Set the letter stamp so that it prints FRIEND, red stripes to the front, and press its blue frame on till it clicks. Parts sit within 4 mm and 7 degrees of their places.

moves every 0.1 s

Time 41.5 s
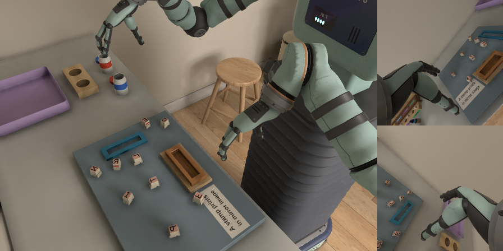C546 R456598418500600500412500452080t513490603i518589604m503590605e504607471 L527618353500600500588500548081t513510603i518411604m503410605e590602309

R501498500 L501498500
Rm500499500
Ri498500500m500484499
Ri496500500m500463488
Ri496500500m501452468 L502499501
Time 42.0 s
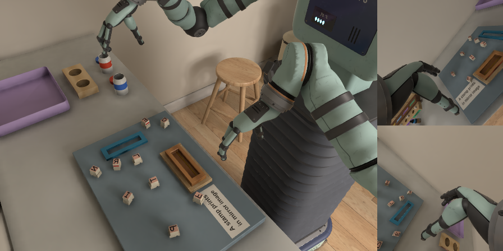C546 R456598418500600500412500452074t513490603i515589604m503563600e504607471 L527618353500600500588500548081t513510603i518411604m503410605e590602309

Ri497500500m502463463
Rm501483472
hold
Rm500498494
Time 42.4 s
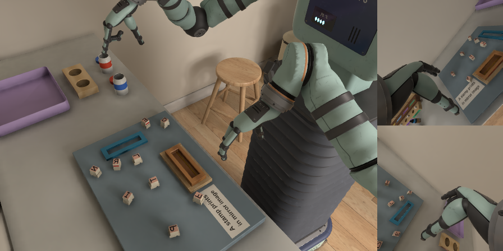C546 R456598418500600500412500452060t513490603i513589604m505537566e504607471 L527618353500600500588500548081t513510603i518411604m503410605e590602309

Rm500500496
B500498504
B499494515
B498488529
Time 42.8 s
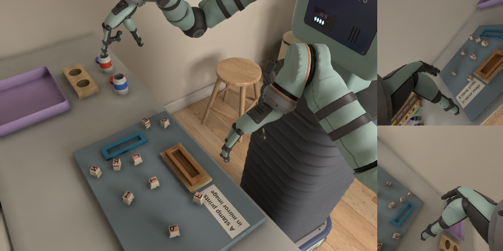C546 R456598414500600500414500449061t513489603i513589604m505537563e503607470 L529618352500600500586500551081t513510603i518411604m503410605e592602310

R501499503 B498483543
B498478554
B498474563
B497472569
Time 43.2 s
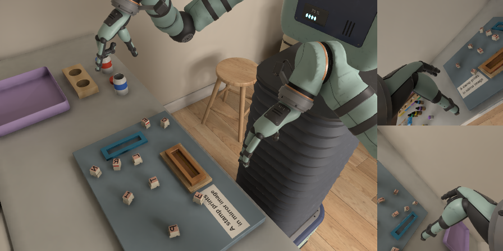C546 R455598399500600500424500435061t513489603i513589604m505537563e492607463 L538618350500600500576500565081t513510603i518411604m503410605e606602318

B497471572
B498471571
B498473567
B498476560
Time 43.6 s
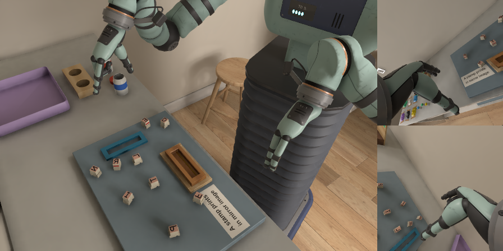C546 R457598382500600500437500422061t513489603i513589604m505537563e481607450 L547618350500600500563500578081t513510603i518411604m503410605e622602333

B498480551
B498484540
B499490526
B499496511
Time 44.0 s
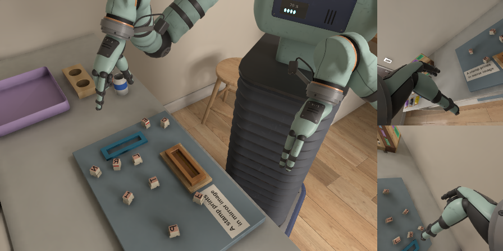C546 R460598371500600500448500415061t513489603i513589604m505537563e475607441 L554618350500600500552500585081t513510603i518411604m503410605e630602343

hold
hold
hold
hold
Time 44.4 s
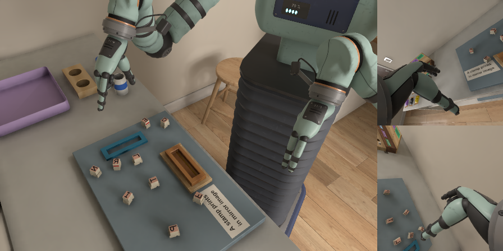C546 R461598370500600500448500415061t513489603i513589604m505537563e475607441 L554618350500600500552500585081t513510603i518411604m503410605e631602343

hold
R502503507t500505501i500496501
R506509515t500510501i500490501
R511521530500502500500t500512501i500488501
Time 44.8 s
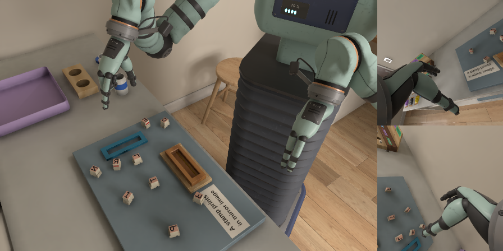C546 R461600373500600500448500415054t513494604i513584605m505537563e476609444 L554618350500600500552500585081t513510603i518411604m503410605e631602343

R516534545500503500500t500513500i500487500e515534545
R520541554500503500500t500512500i500487500e525539555
R521544558500503500500t500512500i500487500e533537562
R521545559500503499500t500506500i500494500e540532567
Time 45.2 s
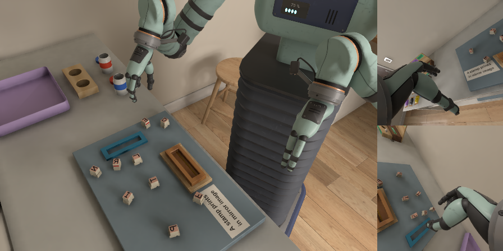C546 R469617395499600499444499417031t513509605i513568605m505537563e486625467 L554618350500600500552500585081t513510603i518411604m503410605e631602343

R521546559501503499500t501521497i501481497m501500498e548525571
R520546556501503500500t500502500i500498500m501500500e553515572
R518545550501502500500t500501500i499501500e555504568
R512545535
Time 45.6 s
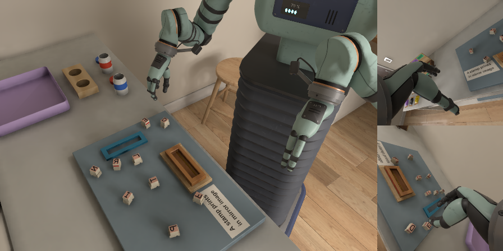C546 R477638419500600499441499420018t513518604i513560605m506537562e508632499 L554618350500600500552500585081t513510603i518411604m503410605e631602343

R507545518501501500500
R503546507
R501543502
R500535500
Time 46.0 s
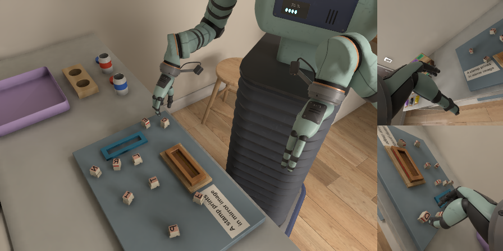C546 R478660424500600500440500420022t513516604i512563605m506537563e520630509 L554618350500600500552500585081t513510603i518411604m503410605e631602343

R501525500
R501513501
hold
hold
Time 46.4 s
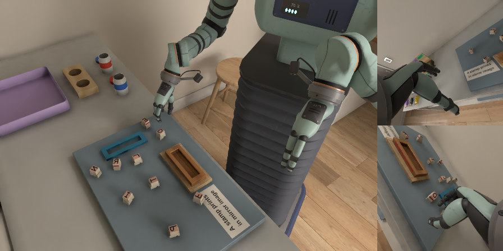C546 R478665424500600500440500420022t513516604i512563605m506537563e522630510 L554618350500600500552500585081t513510603i518411604m503410605e631602343

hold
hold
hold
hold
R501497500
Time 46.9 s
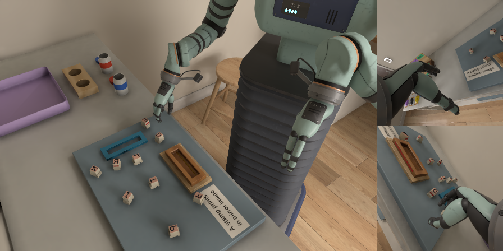C546 R478665424500600500440500420022t513516604i512563605m506537563e522630510 L554618350500600500552500585081t513510603i518411604m503410605e631602343

hold
hold
hold
R500494497
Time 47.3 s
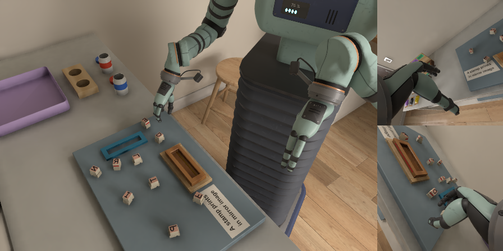C546 R478665424500600500440500420022t513516604i512563605m506537563e521630510 L554618350500600500552500585081t513510603i518411604m503410605e631602343

R499489491499501500500
R496485476
R493484463500502500500
R493489465
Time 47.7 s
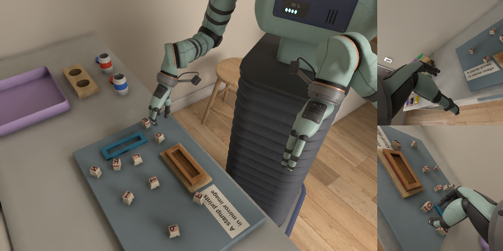C546 R476659412500600500438500421022t513516604i512563605m506537563e517634499 L554618350500600500552500585081t513510603i518411604m503410605e631602343

R495495474500501500500
R498500487
R500504498
R501510502
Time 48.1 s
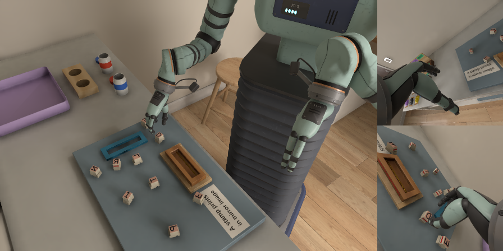C546 R475660407500600500438500422022t513516604i512563605m506537563e515636492 L554618350500600500552500585081t513510603i518411604m503410605e631602343

R501514502
R500511501
R500505500
hold
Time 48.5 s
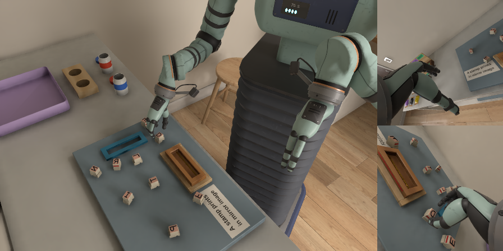C546 R475665407500600500438500422022t513516604i512563605m506537563e516636493 L554618350500600500552500585081t513510603i518411604m503410605e631602343

R501499501
hold
hold
hold
R500501500500501500500t500502500i500498500
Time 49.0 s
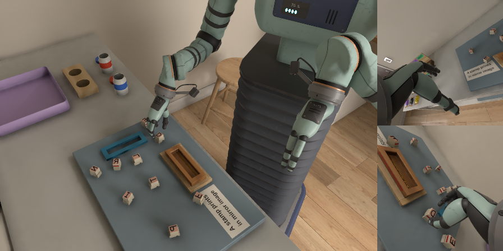C546 R475665407500600500438500422022t513516604i512563605m506537563e516636493 L554618350500600500552500585081t513510603i518411604m503410605e631602343

R500504501t500504500i500496500
R500508501500501501500t500504500i500496500
R500510501t500504500i500496500
R501507501t500504500i500496500
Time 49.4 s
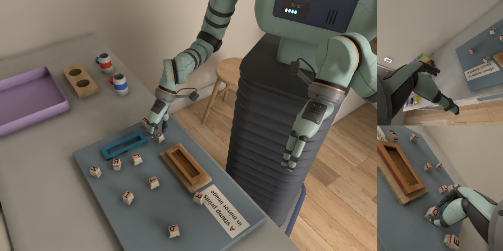C546 R475669407500600500437500423016t513519604i513559605m506537563e517636493 L554618350500600500552500585081t513510603i518411604m503410605e631602343

R501503501t500504500i500496500
R501501501t500504500i500496500
Rt500504500i500496500
Rt499504500i500496500
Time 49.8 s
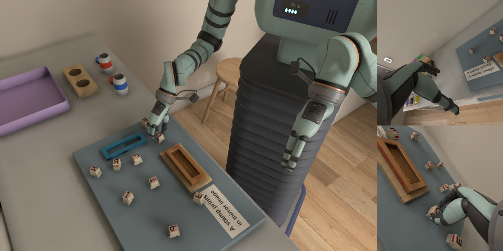C546 R475670407500600500437500423010t513523604i513556605m506537563e517636493 L554618350500600500552500585081t513510603i518411604m503410605e631602343

Rt499500500i501499500
R501495500t500506498i501494498m499500499
R504490496500501500500t501512496i502488496m500500497
R512479484500504500500t502516495i502485495
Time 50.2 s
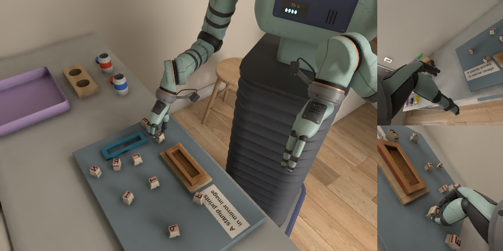C546 R475668407500600500436500423008t513524604i513554605m505537562e518636492 L554618350500600500552500585081t513510603i518411604m503410605e631602343

R522470470500506500500m500500497e508508465
R532471458500509500500m500500497e498506457
R538476451500511500500e491502451
R539487449500511500500t502515495m500500497e489498449
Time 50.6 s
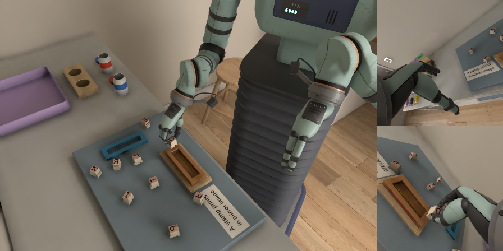C546 R488657390500600500427500432007t513525604i513553605m506537558e518639474 L554618350500600500552500585081t513510603i518411604m503410605e631602343

R537497450500510500500e489495451
R529508461500508500500e488493462
R520514474499506499500m500500498e488493476
R511511487499503499500e488495489
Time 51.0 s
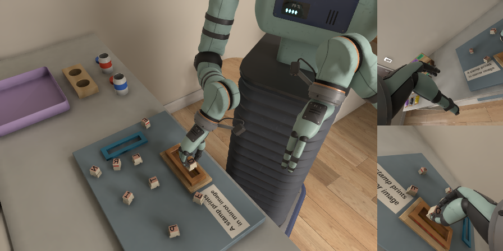C546 R500659373499600501419500441007t513525604i513553605m506537556e513636458 L554618350500600500552500585081t513510603i518411604m503410605e631602343

R504506497e490497497
Rm500500498e494499500
R500500501
R500499501
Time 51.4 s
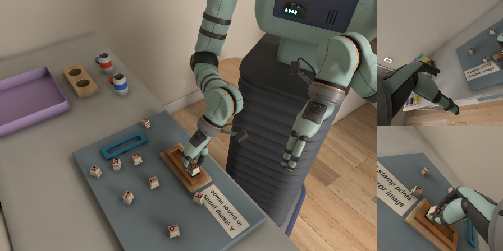C546 R502662371499600500418500442007t513525604i513553605m506537554e511635457 L554618350500600500552500585081t513510603i518411604m503410605e631602343

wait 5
R500499501
hold
hold
R500499502
R500499502500501500500
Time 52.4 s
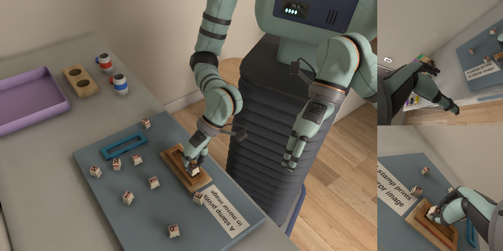C546 R502663371500600500418500442007t513525604i513553605m506537553e511635457 L554618350500600500552500585081t513510603i518411604m503410605e631602343

R501500502e495498500
R501501502499501500500e491497500
R500503501e491497500
R500504501e494499500
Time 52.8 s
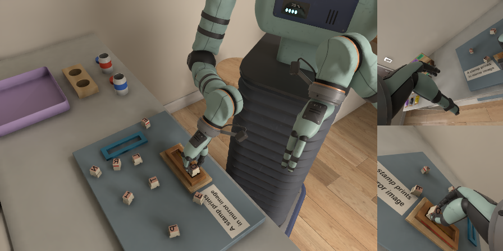C546 R502664371500600500417499444007t513525604i513553605m506537553e508635457 L554618350500600500552500585081t513510603i518411604m503410605e631602343

R500504501e497499500
R501504501
R501503500
R501503500
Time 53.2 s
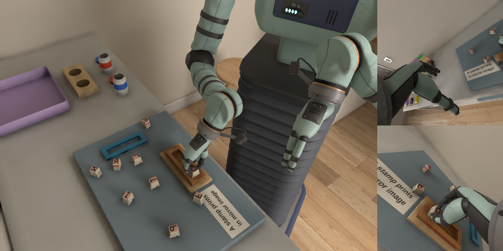C546 R502666371500600500417500444007t513525604i513553605m506537553e507634457 L554618350500600500552500585081t513510603i518411604m503410605e631602343

R501502500
hold
hold
R500499501501500499500t502511497i502489497
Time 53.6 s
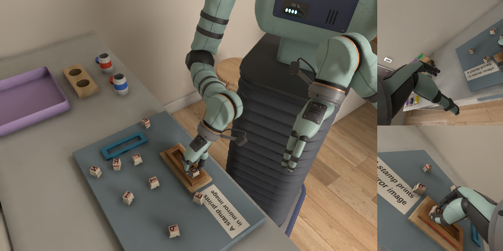C546 R502667371500600500417499444007t513525604i513553605m506537553e507634457 L554618350500600500552500585081t513510603i518411604m503410605e631602343

Rt501504499i501496499
Rt500499500i500501500
Rt500499500i500501500
Rt500498500i500502500
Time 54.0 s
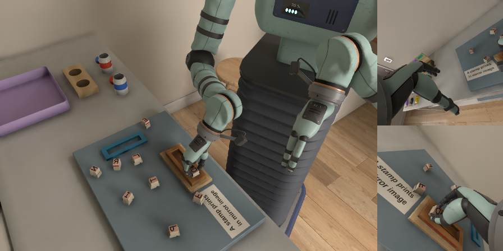C546 R502667371501600500417501444010t513523604i513555605m506537553e508634457 L554618350500600500552500585081t513510603i518411604m503410605e631602343

R500498501t500498500i500502500
R500494501t500494500i500506500m500500501
R498489501500501500500t500493500i500506500m500499505
R491483502500504500500i500505500m500499506
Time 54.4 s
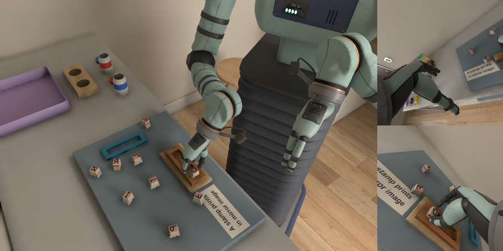C546 R502665371501600501417501444017t513519604i513560605m506537555e508634457 L554618350500600500552500585081t513510603i518411604m503410605e631602343

R479480502500509500500i500503500m500499506e495497494
R461485503500516500500m500500505e490495491
R445492504500522500500e490494489
R437497505500526501500e489493486
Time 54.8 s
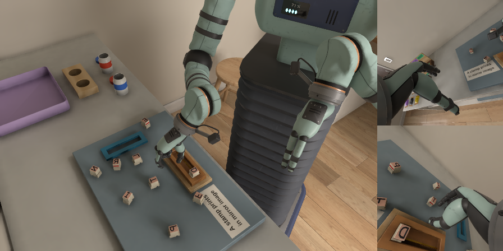C546 R482659372501600500405501469021t513516604i513563605m506536562e505633453 L554618350500600500552500585081t513510603i518411604m503410605e631602343

R434498505500527501500e487490482
R434498505500527501500e484486479
R435498505500527501500e481482477
R434499505500527501500e477477474
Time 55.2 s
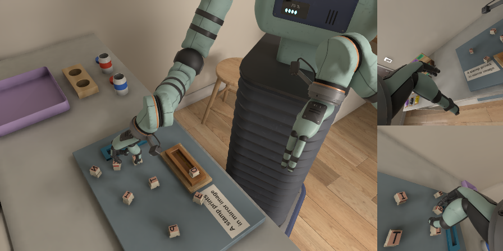C546 R454659374502600501400502509021t513516604i513563605m506536562e499627444 L554618350500600500552500585081t513510603i518411604m503410605e631602343

R436501505500526501500e475472472
R446507504499522501500e477470474
R459512503499517501500e481472477
R476511503500510501500
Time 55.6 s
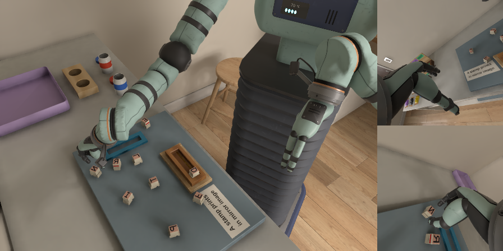C546 R434663374502600500407502536021t513516604i513563605m506536562e489615433 L554618350500600500552500585081t513510603i518411604m503410605e631602343

R491507503500504502500
R498503502
hold
hold
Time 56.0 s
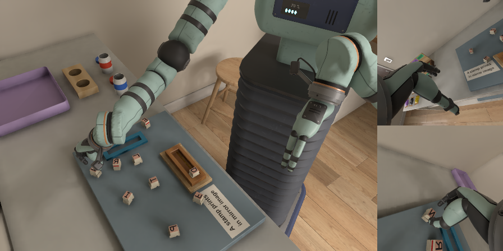C546 R431665375500600500408500540021t513516604i513563605m506536562e488613432 L554618350500600500552500585081t513510603i518411604m503410605e631602343

hold
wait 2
R502498500
hold
hold
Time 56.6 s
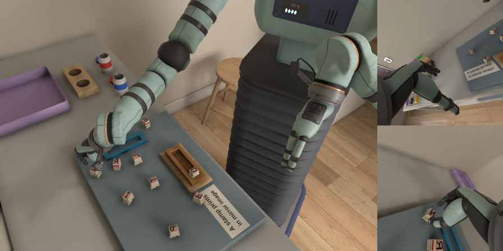C546 R431665375500600500408500540021t513516604i513563605m506536562e488613432 L554618350500600500552500585081t513510603i518411604m503410605e631602343

hold
R501500500t500504500i500496500
R501503500500501500500
R501507500t500504500i500496500
R501510501t500504500i500496500
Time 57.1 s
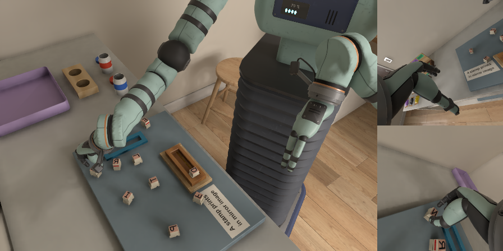C546 R431668374500600500409500540016t513519604i513559605m506536562e488612430 L554618350500600500552500585081t513510603i518411604m503410605e631602343

R501507501i500496500
R501502501t500503500i500496500
Rt500503500i500496500
R501499501t499503500i500496500
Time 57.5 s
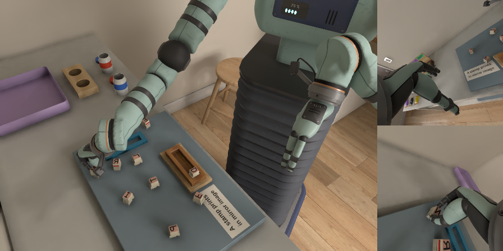C546 R431670374500600500409500541011t513522604i513556605m506536562e488612430 L554618350500600500552500585081t513510603i518411604m503410605e631602343

Rt499503500i500495500
R501498501500499500500i500497499
R503495501500496500500t501508498i501491497m500501498
R507490501500490500500t502515496i502486495m500500497
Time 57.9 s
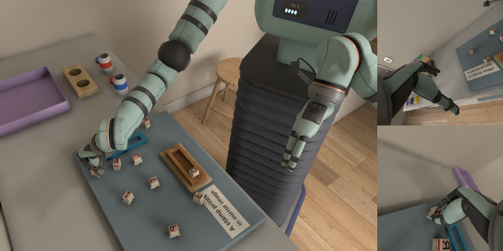C546 R431670374500600500408500539009t512523605i513553605m506536562e489613431 L554618350500600500552500585081t513510603i518411604m503410605e631602343

R514479501500476500500t502516495
R521470501499463500500t502517495i503485495m500500497e494522545
R526471502500456500500e488514549
R529476502500453500500m500500497e484505546
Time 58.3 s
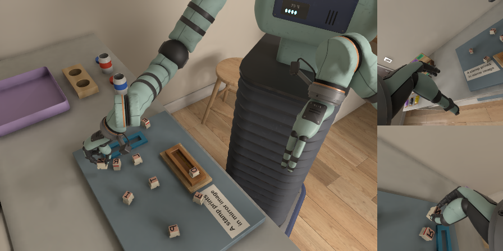C546 R439659374500600500401500490007t513525604i514553605m506537558e486621448 L554618350500600500552500585081t513510603i518411604m503410605e631602343

R529486501500452499500
R528494500501451499500
R528498500500451499500t502515495m500500497
R528499500500451499500
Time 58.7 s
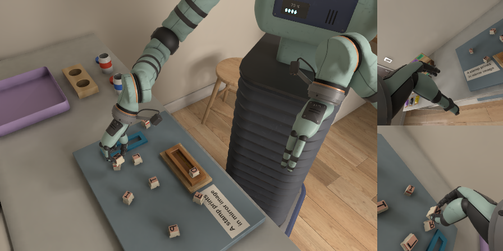C546 R452656374499600501433500426007t513525604i514553605m506536556e478619465 L554618350500600500552500585081t513510603i518411604m503410605e631602343

R528499501500451499500
R528498501500452499500
R528498501500452499500m500501499
R527498500500451499500
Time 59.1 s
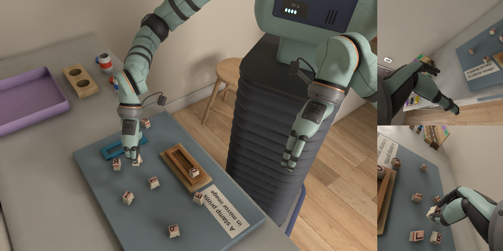C546 R464656375499600501499501400007t513525604i514553605m506537553e471611470 L554618350500600500552500585081t513510603i518411604m503410605e631602343

R527498500500451498500e493491485
R528498500500451498500e498496478
R528498500500451499500e500496472
R528497500500452499500e502495467
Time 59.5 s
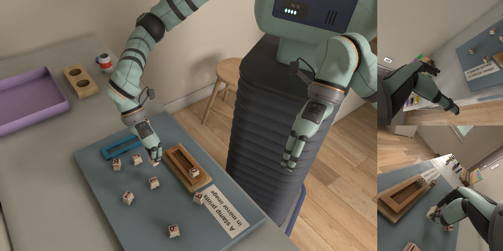C546 R476656375499600500567501426007t513525604i514553605m506537553e469608462 L554618350500600500552500585081t513510603i518411604m503410605e631602343

R528497500500452499500
R528498500500451500500
R528498500500451500500
R528498500501452500500
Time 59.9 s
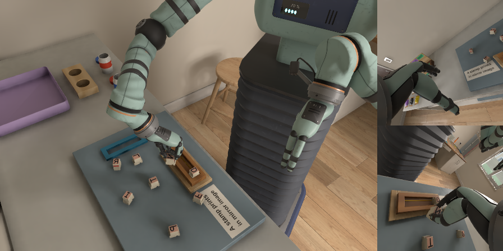C546 R488656375500600499599500489007t513525604i514553605m506537553e471605447 L554618350500600500552500585081t513510603i518411604m503410605e631602343

R527500500501453500500
R525503501501456500500
R519509501500467500500t503515495
R512513501500479500500
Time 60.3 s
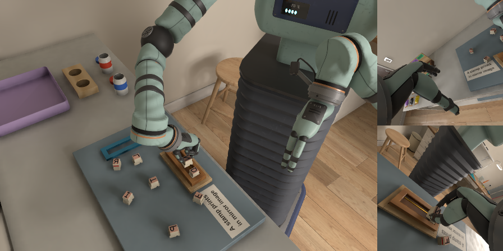C546 R497658375500600500589500546007t513525604i514553605m506537553e478603432 L554618350500600500552500585081t513510603i518411604m503410605e631602343

R506510501500490501500
R502504501
R500501501
hold
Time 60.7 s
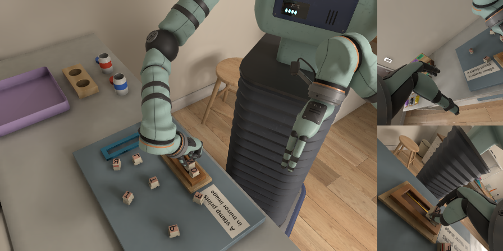C546 R499662375500600500582501557007t515525604i514553605m506537553e481604430 L554618350500600500552500585081t513510603i518411604m503410605e631602343

hold
hold
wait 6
R501499502
hold
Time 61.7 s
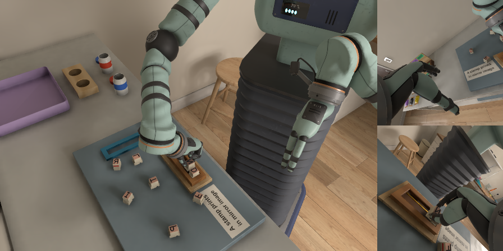C546 R499662375499600500582501557007t515525604i514553605m506537553e481605430 L554618350500600500552500585081t513510603i518411604m503410605e631602343

R500498501
hold
hold
R501499500500499499500
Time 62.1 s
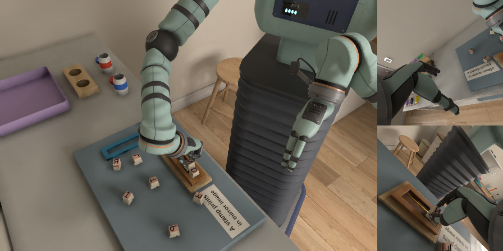C546 R499662375499600500582501557007t515525604i514553605m506537553e480605430 L554618350500600500552500585081t513510603i518411604m503410605e631602343

R502500500500498499500
R502502500500498500500
R501503501
R501504501
